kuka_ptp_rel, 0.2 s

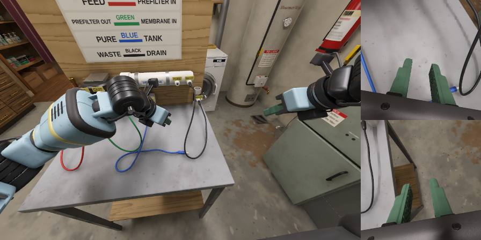R joints 149 78 -97 133 -101 81 57, 470 -335 203, 57 0 -82, 0 -100 0, 28. L joints 103 24 -64 107 -122 83 34, 562 11 120, 44 -37 -82, -65 -76 -1, 28. Torso joints 356. Base. Head -7 43. Camera 214 -10 442, 73 -9 -68, -12 -99 0

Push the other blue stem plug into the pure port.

L: PTP_REL {A1 -1.73, A2 2.26, A3 0.75, A4 1.35, A5 7.03, A6 -4.09, A7 -13.35}
